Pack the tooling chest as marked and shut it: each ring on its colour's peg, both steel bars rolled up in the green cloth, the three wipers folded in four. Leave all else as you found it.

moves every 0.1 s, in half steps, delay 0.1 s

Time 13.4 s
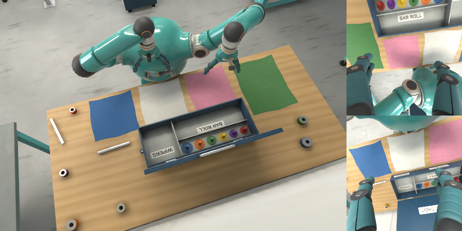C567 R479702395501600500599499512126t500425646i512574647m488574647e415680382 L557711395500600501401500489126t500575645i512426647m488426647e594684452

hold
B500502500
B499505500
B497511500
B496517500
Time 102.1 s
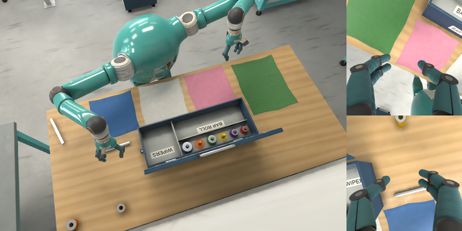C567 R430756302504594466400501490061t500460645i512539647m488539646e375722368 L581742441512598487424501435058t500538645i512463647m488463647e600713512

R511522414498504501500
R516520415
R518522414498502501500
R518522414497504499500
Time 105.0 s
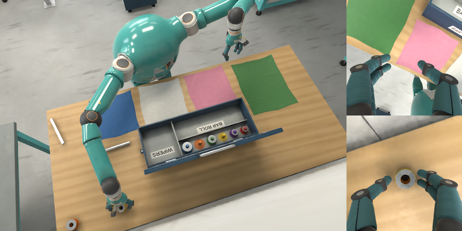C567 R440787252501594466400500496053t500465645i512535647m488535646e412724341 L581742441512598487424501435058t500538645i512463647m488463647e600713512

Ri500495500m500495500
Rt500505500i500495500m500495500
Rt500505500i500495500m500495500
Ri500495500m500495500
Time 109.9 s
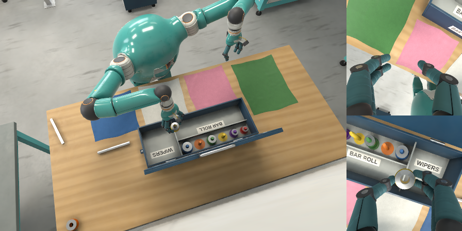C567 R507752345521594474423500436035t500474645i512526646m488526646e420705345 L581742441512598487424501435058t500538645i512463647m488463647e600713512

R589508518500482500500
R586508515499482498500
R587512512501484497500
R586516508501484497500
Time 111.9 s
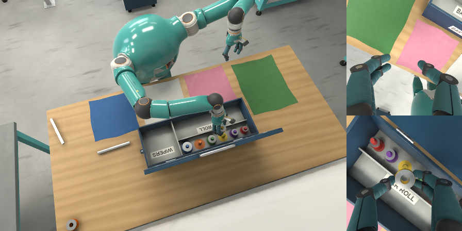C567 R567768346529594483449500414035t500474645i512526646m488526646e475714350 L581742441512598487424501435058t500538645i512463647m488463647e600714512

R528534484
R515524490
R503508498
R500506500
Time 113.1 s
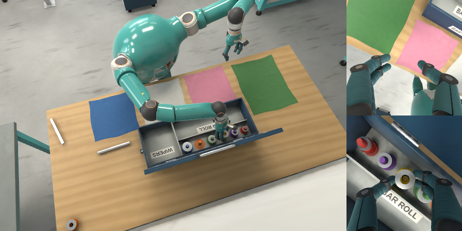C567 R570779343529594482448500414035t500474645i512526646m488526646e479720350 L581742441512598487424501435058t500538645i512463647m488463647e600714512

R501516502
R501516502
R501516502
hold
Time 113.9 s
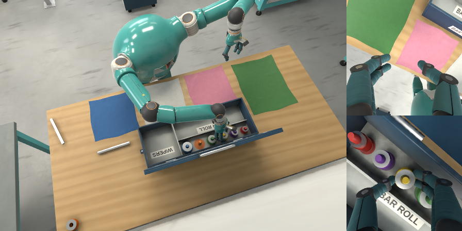C567 R570784343529594482448500414035t500474645i512526647m488526646e479723350 L581742441512598487424501435058t500538645i512463647m488463647e600714512

R501500502t500511497i500490498m500491498
Rt500504499i500497499m500497499
Rt500499500i500501500m500501500
Rt500498500i500502500m500502500
Rt500496500i500503500m500503500
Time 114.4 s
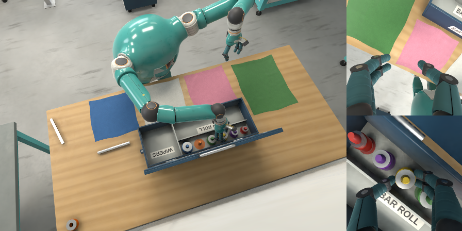C567 R571784343529594482448500414039t500473645i512529647m488529647e479723350 L581742441512598487424501435058t500538645i512463647m488463647e600714512

Rt500496500i500503500m500503500
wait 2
Rt500499500
Rt500499500
Rt500499500
Rt500499500
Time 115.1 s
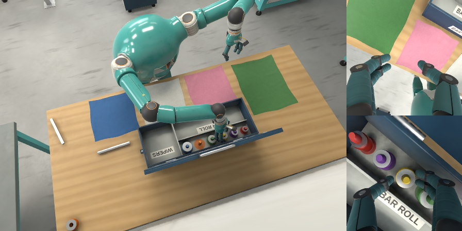C567 R571784344529594483448500414046t500468645i512532647m488532647e479723350 L581742441512598487424501435058t500538645i512463647m488463647e600714512

hold
R500498500
R500482500
R500460500
R495438503
R487422506
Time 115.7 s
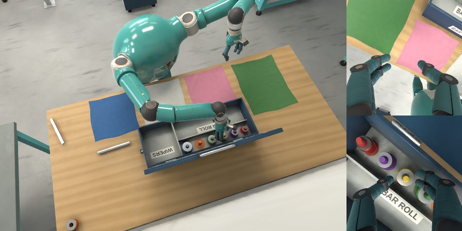C567 R570778344529594483448500414046t500468645i512532647m488532647e479721350 L581742441512598487424501435058t500538645i512463647m488463647e600714512

R474420512
R462426518e465452497
R446440519500506500500
R431452519500514500500
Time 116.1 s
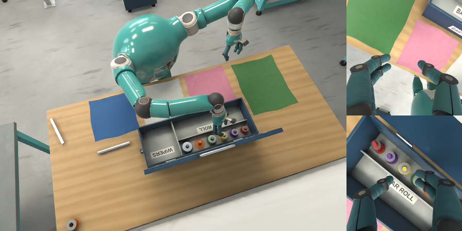C567 R562760347529594482447500415046t500468645i512532647m488532647e470709349 L581742441512598487424501435058t500538645i512463647m488463647e600713512

R423462514501518502500
R419468512501520502500
R418472513501520502500
R419474512501518502500
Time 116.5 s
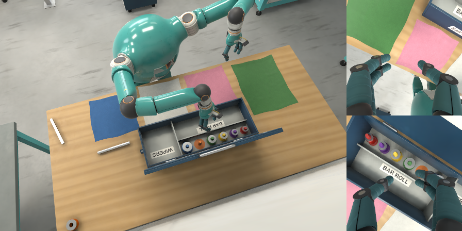C567 R545753350527594478436500423046t500468645i512532647m488532647e456704346 L581742441512598487424501435058t500538645i512463647m488463647e600713512

R434478510501516502500
R454484506501512502500
R478492503
hold
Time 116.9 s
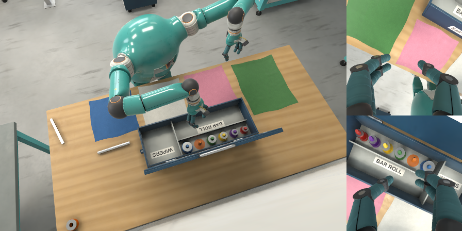C567 R534749351524594476429500429046t500468645i512532647m488532647e448702346 L581742441512598487424501435058t500538645i512463647m488463647e600713512

R500502500500500500500
hold
hold
R500500500
B499497500
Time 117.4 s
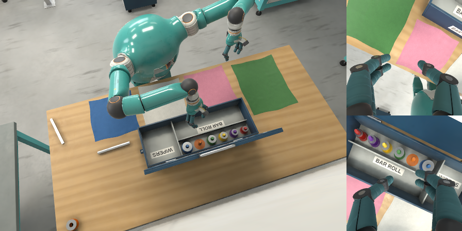C567 R534749351524594476429500429046t500468645i512532647m488532647e448702346 L581742441512598487424501435058t500538645i512463647m488463647e600713512

B496492500
B493487501
B491481501
B489476502
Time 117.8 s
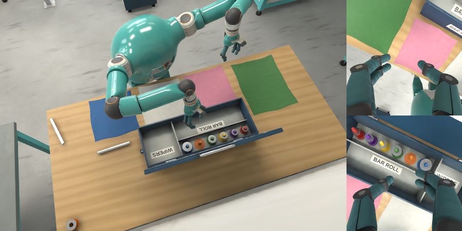C567 R529749350524594476430500429046t500468645i512532647m488532647e442702344 L576742440512598487424501435058t500538645i512463647m488463647e594713511

B487472502
B486468502
B485466502
B483465502
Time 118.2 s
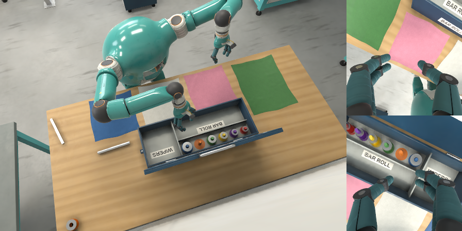C567 R515749346525594476430500429046t500468645i512532647m488532647e429702340 L562742436512598487425501434058t500538645i512463647m488463647e580713508

B483464502
B484464502
B484465502
B485468502
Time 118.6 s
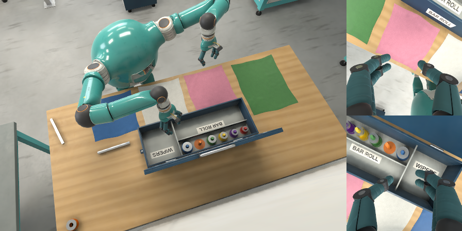C567 R499749342525594476430500428046t500468645i512532647m488532647e413702335 L545742432512598487425501434058t500538645i512463647m488463647e563713504

B487471502
B488475501
B490480501
B493485501
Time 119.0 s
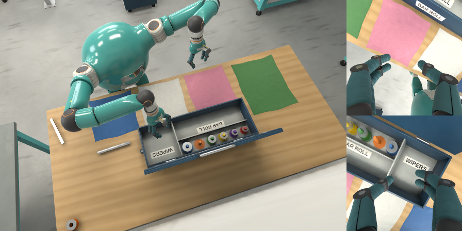C567 R489749339525594476431500428046t500468645i512532647m488532647e404702332 L534742430513598487425501433058t500538645i512463647m488463647e553713501

B495489501
hold
hold
hold
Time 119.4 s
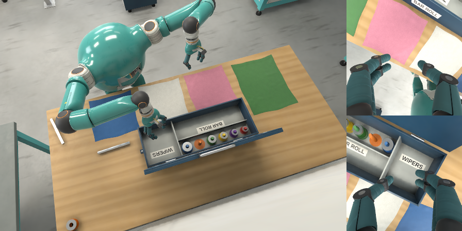C567 R485749338525594476431500428046t500468645i512532647m488532647e399702331 L530742429513598487425501433058t500538645i512463647m488463647e548713500

hold
hold
R480500492500504500500t500497501i500503500m500503500
R463502484500508500500t500489501i500510500m500510500
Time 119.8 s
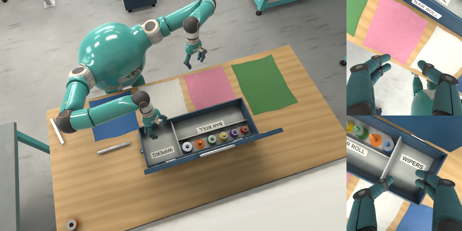C567 R484749337525594476430500428047t500468645i512532647m488532647e398702330 L531742429513598487425501433058t500538645i512463647m488463647e548713500

R441502472500512500500t500489500i500510500m500510500
R425502466500516500500
R418502463500518500500
R415502462500518500500t500499500
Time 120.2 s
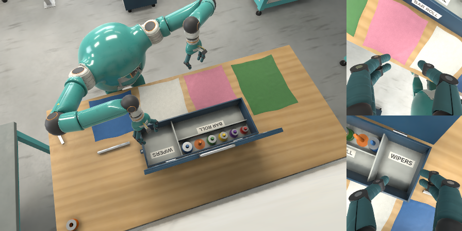C567 R469750330522594473423500437067t500457645i512541647m488541647e384704329 L531742429512598487425501433058t500538645i512463647m488463647e548713500

R417502461501518502500e422508506
R417504461501518502500e423508510
R418502463500518500500
R415504462500518500500
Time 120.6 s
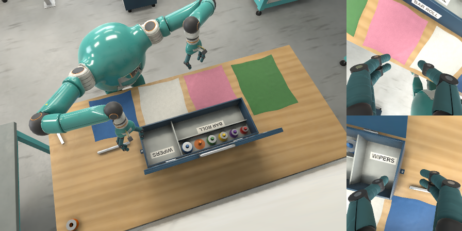C567 R451750322519594471415501448067t500457645i512542647m488542647e366706330 L531742429512598487425501433058t500538645i512463647m488463647e548713500

R417504461501518502500
R420504459499518503500
R423504455498518501500
R423506452500518500500
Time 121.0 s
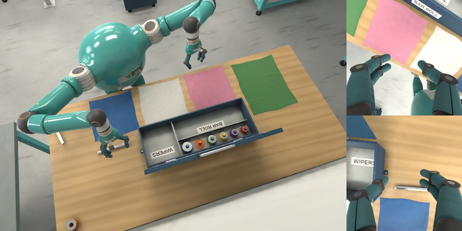C567 R436751314515594469409500458067t500457645i512542647m488542647e355710333 L531742429512598487425501433058t500538645i512463647m488463647e548713500

R427508447500518500500
R429510444501518502500
R433512439501516502500
R438512435498514501500
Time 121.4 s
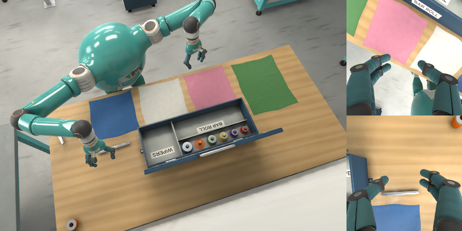C567 R418753300510594468404501472067t500457645i512542647m488542647e342715339 L531742429512598487425501433058t500538645i512463647m488463647e548713500

R443514432498512501500
R444516429498512501500
R449516426498510501500
R454516423500510500500
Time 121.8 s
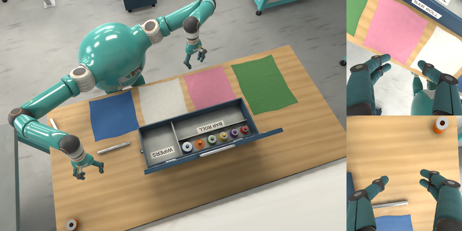C567 R406757284507594467402500480067t500457645i512542647m488542647e339717341 L531742429513598487425501433058t500538645i512463647m488463647e548713500

R457518423500510500500
R458520422498512501500
R459520419498512501500
R460518421497510499500
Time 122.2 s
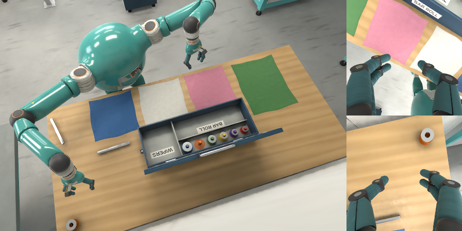C567 R397761267504594467401500488067t500457645i512542647m488542647e342717338 L531742429513598487425501433058t500538645i512463647m488463647e548713500

R458518422497510499500
R458518422498510501500e535496480
R460518421498510501500
R463514422497510499500
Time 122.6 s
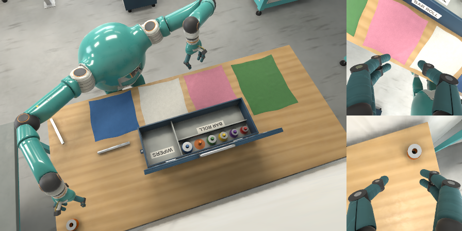C567 R389764252502594466400500495067t500457645i512542647m488542647e347717335 L531742429513598487425501433058t500538645i512463647m488463647e548713500

R465516437498508501500
R478510455498506501500
R489504476
hold
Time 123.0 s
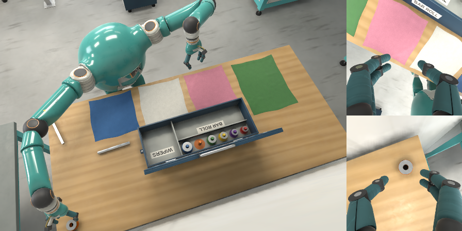C567 R383767239500594466400500500067t500457645i512542647m488542647e357718329 L531742429513598487425501433058t500538645i512463647m488463647e548713500

hold
hold
R498512494
R498528489
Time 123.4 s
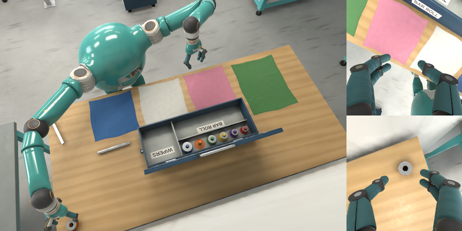C567 R383768239500594466400500500067t500457645i512542647m488542647e358719329 L531742429513598487425501433058t500538645i512463647m488463647e548713500

R498544482
R498554479
R496560479
R496558483
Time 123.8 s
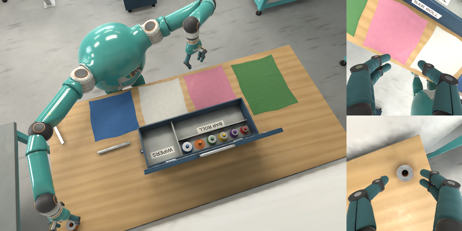C567 R382779235500594466400500500067t500457645i512542647m488542647e361723327 L531742429513598487425501433058t500538645i512463647m488463647e548713500

R499548491
R501536497
R500520500
hold
